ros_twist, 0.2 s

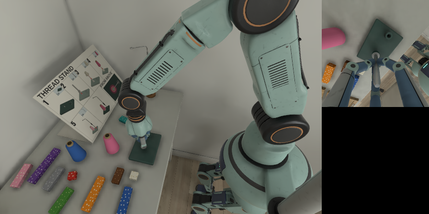R 399 116 98, -2 -1 -100, -99 -12 2, 6, tips 0 -9 146, 10 6 147, -10 6 146. Base. Camera 209 419 668, 23 -64 -73, -94 -33 -1

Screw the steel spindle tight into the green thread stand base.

twist: {linear: {x: 0.001, y: 0.000, z: -0.025}, angular: {x: 0.00, y: 0.00, z: 0.00}}
gripper: {position: 0.004}
thumb: {thumb_x: 0.000, thumb_y: 0.000, thumb_z: 0.000}
index: {index_x: 0.000, index_y: 0.000, index_z: 0.000}
middle: {middle_x: 0.000, middle_y: 0.000, middle_z: 0.000}
cmd_vel: {linear: {x: 0.000, y: 0.000}, angular: {z: 0.00}}
